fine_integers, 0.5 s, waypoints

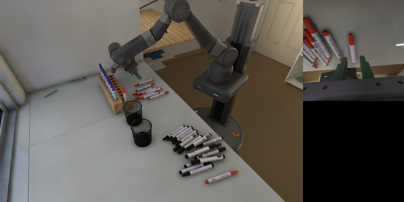R 487 -319 885, -47 16 -87, -32 -95 0, 28. Base. Camera 1084 435 1503, -51 -56 -65, -71 70 -4
48741,-31912,88473,-29143,4827,7757,2844,0,0,0

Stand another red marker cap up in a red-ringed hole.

46180,-30834,83700,-29163,4830,7755,2844,-6,1,-1
